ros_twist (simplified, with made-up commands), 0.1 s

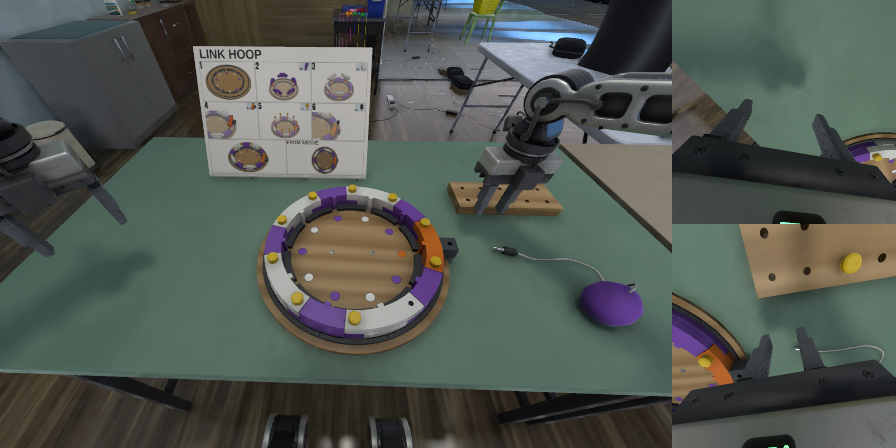R 497 -295 70, -1 0 -100, 7 -100 0, 34. L 360 391 130, 0 0 -100, 69 -72 0, 83. Base. Head 2 47. Camera 120 2 415, 68 2 -73, 3 -100 0

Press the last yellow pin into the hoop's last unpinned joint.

right_twist: {linear: {x: 0.151, y: -0.187, z: 0.003}, angular: {x: 0.00, y: 0.00, z: 0.00}}
right_gripper: {position: 0.034}
left_twist: {linear: {x: 0.000, y: 0.000, z: 0.000}, angular: {x: 0.00, y: 0.00, z: 0.00}}
left_gripper: {position: 0.083}
cmd_vel: {linear: {x: 0.000, y: 0.000}, angular: {z: 0.00}}
head: {pan: 0.00, tilt: 0.00}
